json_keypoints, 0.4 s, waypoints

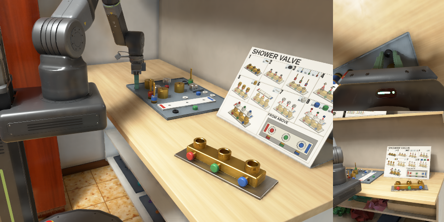R 394 379 824, 0 0 -100, 26 97 0, 25. Base. Camera 53 -951 1258, 33 86 -38, 94 -34 2
{"arm": {"points": [394.3, 378.9, 944.2, 388.6, 357.4, 824.2, 400.3, 400.7, 824.3]}, "base": [0.0, 0.0, 0.000]}

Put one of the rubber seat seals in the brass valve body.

{"arm": {"points": [391.4, 376.4, 949.6, 386.5, 357.7, 829.6, 396.6, 395.2, 829.6]}, "base": [0.1, 0.1, 0.000]}
